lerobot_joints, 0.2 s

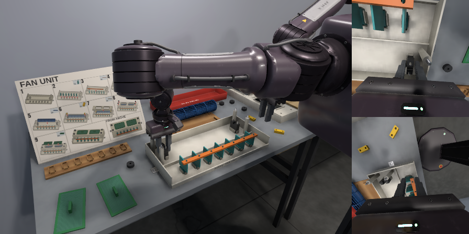R joints 120 4 -115 118 -57 16 -68, 328 28 131, 0 0 -100, -100 0 0, 24. L joints 103 79 -124 108 -70 -4 127, 386 403 35, -1 0 -100, -17 99 0, 24. Torso joints 703. Base. Camera -264 601 569, 81 -30 -51, -35 -94 1
{"right_j1.pos": 119.8, "right_j2.pos": 3.8, "right_j3.pos": -115.0, "right_j4.pos": 117.6, "right_j5.pos": -56.6, "right_j6.pos": 16.3, "right_j7.pos": -67.9, "right_grip.pos": 22, "left_j1.pos": 103.2, "left_j2.pos": 79.1, "left_j3.pos": -123.6, "left_j4.pos": 107.9, "left_j5.pos": -70.0, "left_j6.pos": -3.8, "left_j7.pos": 127.4, "left_grip.pos": 22, "t1.pos": 703.1, "forward.pos": 0.0, "left.pos": 0.0, "turn_left.pos": 0.0}

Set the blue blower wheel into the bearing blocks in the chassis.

{"right_j1.pos": 119.8, "right_j2.pos": 3.8, "right_j3.pos": -115.0, "right_j4.pos": 117.6, "right_j5.pos": -56.6, "right_j6.pos": 16.3, "right_j7.pos": -67.9, "right_grip.pos": 22, "left_j1.pos": 106.0, "left_j2.pos": 80.6, "left_j3.pos": -120.9, "left_j4.pos": 109.8, "left_j5.pos": -75.3, "left_j6.pos": -2.5, "left_j7.pos": 128.0, "left_grip.pos": 22, "t1.pos": 703.2, "forward.pos": 0.0, "left.pos": 0.1, "turn_left.pos": 0.0}
